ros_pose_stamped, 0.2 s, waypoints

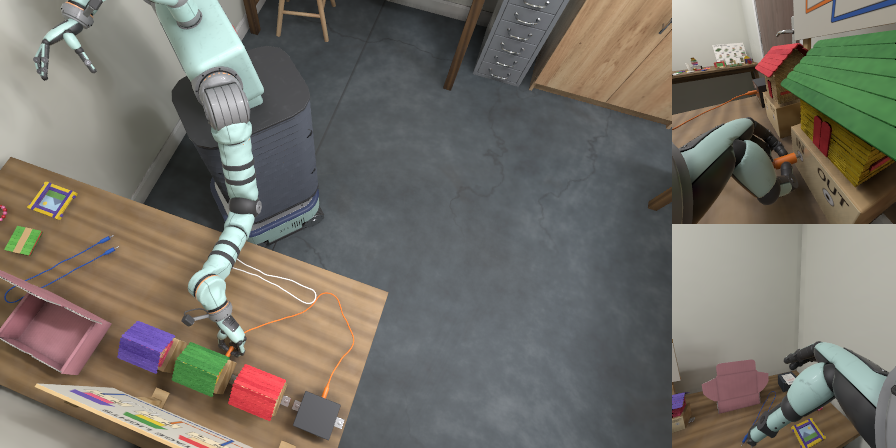R 353 67 443, 20 75 -63, 96 -4 26, 81, tips 13 -10 103, 18 89 104, 3 90 105. L 328 737 33, 49 40 -78, 63 -77 0, 1, tips 13 -29 90, 15 -48 92, 5 -38 53. Base. Camera 134 970 1210, -18 -34 -92, -89 46 0
right_pose: {position: {x: 0.3526, y: 0.0668, z: 0.4429}, orientation: {x: -0.613, y: -0.661, z: -0.383, w: 0.201}}
right_gripper: {position: 0.0806}
right_thumb: {thumb_x: 0.0126, thumb_y: -0.0103, thumb_z: 0.1033}
right_index: {index_x: 0.0178, index_y: 0.0890, index_z: 0.1043}
right_middle: {middle_x: 0.0034, middle_y: 0.0896, middle_z: 0.1053}
left_pose: {position: {x: 0.3277, y: 0.7374, z: 0.0329}, orientation: {x: -0.888, y: -0.317, z: -0.313, w: 0.111}}
left_gripper: {position: 0.0008}
left_thumb: {thumb_x: 0.0126, thumb_y: -0.0293, thumb_z: 0.0898}
left_index: {index_x: 0.0154, index_y: -0.0476, index_z: 0.0916}
left_middle: {middle_x: 0.0053, middle_y: -0.0380, middle_z: 0.0526}
base: {forward: 0.0000, left: 0.0000, turn_left: 0.000}

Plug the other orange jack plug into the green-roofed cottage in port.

right_pose: {position: {x: 0.3541, y: 0.0675, z: 0.4423}, orientation: {x: -0.613, y: -0.661, z: -0.382, w: 0.201}}
left_pose: {position: {x: 0.3352, y: 0.7423, z: 0.0326}, orientation: {x: -0.888, y: -0.316, z: -0.314, w: 0.111}}
left_gripper: {position: 0.0000}
left_thumb: {thumb_x: 0.0179, thumb_y: -0.0499, thumb_z: 0.0770}
left_index: {index_x: 0.0204, index_y: -0.0275, index_z: 0.0747}
left_middle: {middle_x: 0.0053, middle_y: -0.0380, middle_z: 0.0527}
base: {forward: 0.0001, left: 0.0001, turn_left: 0.000}
